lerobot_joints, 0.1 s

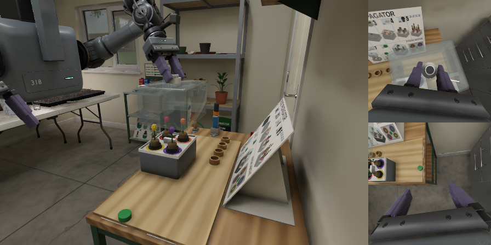R joints 35 94 -11 141 -75 8 -43, 383 -334 286, 44 21 -87, 16 -98 -15, 94. L joints 118 21 -97 95 -69 -3 -36, 592 5 372, 55 -24 -80, -41 -91 -1, 37. Torso joints 549. Base. Camera 850 -554 436, -36 88 -32, 93 38 0
{"right_j1.pos": 35.0, "right_j2.pos": 94.0, "right_j3.pos": -11.4, "right_j4.pos": 141.1, "right_j5.pos": -75.5, "right_j6.pos": 7.6, "right_j7.pos": -43.4, "right_grip.pos": 100, "left_j1.pos": 118.2, "left_j2.pos": 20.6, "left_j3.pos": -96.6, "left_j4.pos": 95.2, "left_j5.pos": -68.7, "left_j6.pos": -2.6, "left_j7.pos": -36.4, "left_grip.pos": 39, "t1.pos": 549.4, "forward.pos": 0.0, "left.pos": 0.0, "turn_left.pos": 0.0}

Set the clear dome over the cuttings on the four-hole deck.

{"right_j1.pos": 34.9, "right_j2.pos": 94.0, "right_j3.pos": -11.3, "right_j4.pos": 141.1, "right_j5.pos": -75.6, "right_j6.pos": 7.5, "right_j7.pos": -43.4, "right_grip.pos": 100, "left_j1.pos": 118.4, "left_j2.pos": 29.1, "left_j3.pos": -95.5, "left_j4.pos": 105.9, "left_j5.pos": -70.2, "left_j6.pos": -3.5, "left_j7.pos": -34.5, "left_grip.pos": 29, "t1.pos": 549.4, "forward.pos": 0.1, "left.pos": 0.2, "turn_left.pos": 0.0}
